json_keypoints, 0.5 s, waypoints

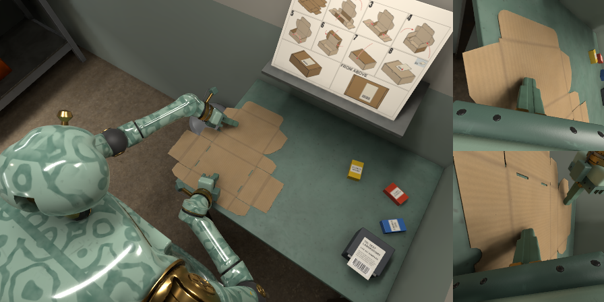R 463 3 644, 78 25 -58, 55 19 82, 0. L 687 73 645, 43 -64 -63, -35 -77 54, 0. Base. Camera 195 -341 1669, 33 32 -89, 58 -81 -8
{"right": {"points": [369.4, -26.5, 713.3, 457.1, 1.5, 635.8, 468.1, 5.2, 652.1]}, "left": {"points": [635.3, 150.7, 721.1, 683.7, 65.8, 650.8, 690.6, 81.1, 639.9]}, "base": [0.0, 0.0, 0.000]}

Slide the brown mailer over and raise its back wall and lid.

{"right": {"points": [352.8, 27.8, 709.0, 439.6, 53.3, 629.6, 451.0, 56.6, 645.7]}, "left": {"points": [624.3, 194.9, 713.5, 668.2, 109.4, 641.1, 675.6, 124.6, 630.4]}}
